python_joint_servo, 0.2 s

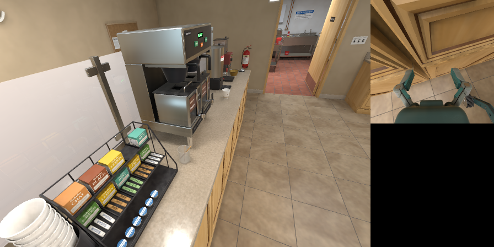R joints -62 74 62 -74 48 120, 477 554 721, 78 -6 -62, -6 -100 2, 70. Base. Camera -2083 2450 1800, 53 -64 -55, -80 -59 -9
arm.servo_j([-1.081, 1.284, 1.077, -1.285, 0.841, 2.086])
arm.gripper.move(0.070)
base.move(0.000, 0.000, 0.000)

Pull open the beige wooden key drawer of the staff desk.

arm.servo_j([-1.070, 1.292, 1.066, -1.305, 0.828, 2.092])
